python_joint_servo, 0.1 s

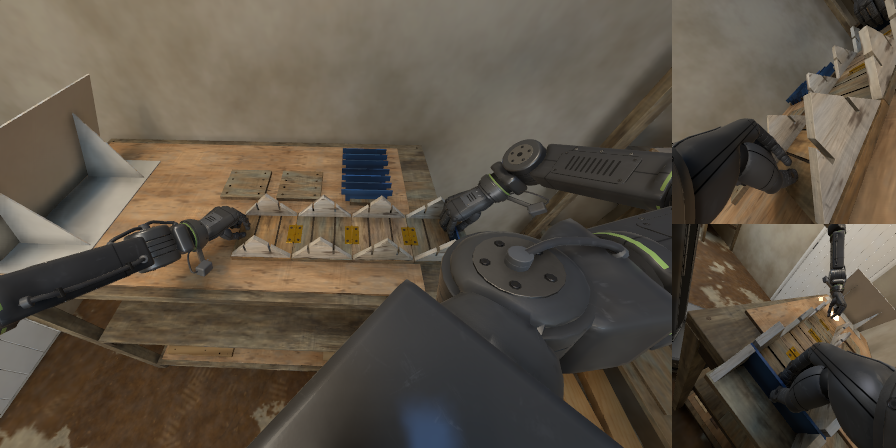R joints 76 129 -104 107 132 -62 -99, 178 -515 46, 0 -3 -100, 55 83 -2, 0, tips 15 33 105, 18 44 105, 3 42 104, -11 39 101, -23 40 92. L joints 92 4 -127 74 45 11 53, 535 -162 37, 10 -41 -91, -22 88 -42, 0, tips 13 -30 104, 13 -49 105, 5 -37 62, -8 -34 56, -18 -33 50. Torso joints 721. Base. Head -44 50. Camera 106 -55 526, 46 -44 -77, -70 -72 0
right.servo_j([1.325, 2.244, -1.815, 1.870, 2.298, -1.078, -1.727])
right.gripper.move(0.000)
right.move_thumb(0.015, 0.033, 0.105)
right.move_index(0.018, 0.044, 0.105)
right.move_middle(0.003, 0.042, 0.104)
right.move_ring(-0.011, 0.039, 0.101)
right.move_little(-0.023, 0.040, 0.092)
left.servo_j([1.605, 0.073, -2.209, 1.293, 0.787, 0.197, 0.923])
left.gripper.move(0.000)
left.move_thumb(0.013, -0.030, 0.104)
left.move_index(0.013, -0.049, 0.105)
left.move_middle(0.005, -0.037, 0.062)
left.move_ring(-0.008, -0.034, 0.056)
left.move_little(-0.018, -0.033, 0.050)
torso.move(0.721)
base.move(0.000, 0.000, 0.000)
head.move(-0.773, 0.880)

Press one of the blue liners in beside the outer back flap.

right.servo_j([1.324, 2.246, -1.817, 1.874, 2.296, -1.074, -1.723])
right.gripper.move(0.001)
right.move_thumb(0.015, 0.032, 0.105)
right.move_index(0.018, 0.045, 0.105)
right.move_ring(-0.011, 0.040, 0.101)
right.move_little(-0.023, 0.042, 0.092)
left.servo_j([1.598, 0.072, -2.210, 1.288, 0.785, 0.197, 0.920])
left.gripper.move(0.015)
left.move_thumb(0.012, -0.016, 0.106)
left.move_middle(0.005, -0.036, 0.062)
